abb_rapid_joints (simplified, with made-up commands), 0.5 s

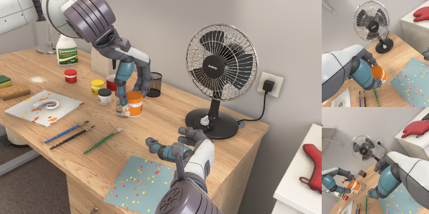R joints 93 29 -59 100 -76 37 -134, 710 180 205, -50 84 -22, 87 50 -7, 70, tips 22 13 154, 30 103 155, 6 103 155. L joints -38 112 87 132 67 -109 108, 617 339 234, 2 0 -100, -63 -78 -1, 46, tips 22 -23 153, 30 -91 155, 5 -87 154. Torso joints 276. Camera 637 -347 594, 8 86 -50, 100 -4 8
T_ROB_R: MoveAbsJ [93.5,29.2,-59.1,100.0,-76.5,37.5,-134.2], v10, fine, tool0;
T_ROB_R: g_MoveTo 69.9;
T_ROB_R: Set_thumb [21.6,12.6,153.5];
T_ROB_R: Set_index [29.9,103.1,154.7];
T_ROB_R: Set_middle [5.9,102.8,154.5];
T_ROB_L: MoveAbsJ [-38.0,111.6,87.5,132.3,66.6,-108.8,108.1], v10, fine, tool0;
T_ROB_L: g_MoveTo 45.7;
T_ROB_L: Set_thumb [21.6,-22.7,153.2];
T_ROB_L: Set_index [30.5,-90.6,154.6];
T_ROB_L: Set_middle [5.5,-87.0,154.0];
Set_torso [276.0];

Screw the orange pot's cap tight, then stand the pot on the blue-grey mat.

T_ROB_R: MoveAbsJ [86.0,26.0,-55.9,101.8,-71.0,34.4,-140.7], v100, fine, tool0;
T_ROB_R: g_MoveTo 70.2;
T_ROB_R: Set_index [29.9,103.6,154.7];
T_ROB_R: Set_middle [5.9,102.6,154.5];
T_ROB_L: MoveAbsJ [-25.8,125.1,72.9,126.9,81.7,-114.6,137.9], v150, fine, tool0;
T_ROB_L: g_MoveTo 31.2;
T_ROB_L: Set_thumb [25.7,-59.8,143.1];
T_ROB_L: Set_index [29.5,-64.9,147.6];
T_ROB_L: Set_middle [6.7,-74.8,150.1];
